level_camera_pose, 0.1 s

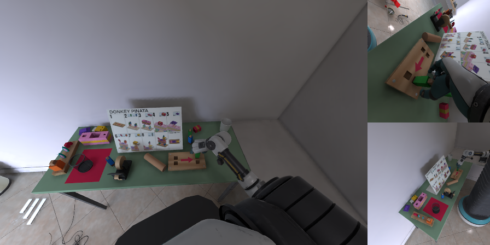R 87 687 399, 2 95 31, -100 3 -4, 36, tips 15 12 125, 15 82 125, 6 44 76, -10 40 66, -22 40 59. Base. Head -25 46. Camera 769, 0 72 69, 100 0 0
R522672350502595531400503496036t500500500i500500500m500500500r500500500l500500500 B500500500 E500500

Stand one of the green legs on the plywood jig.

R521665351501595531400503493036i500501500m500500501
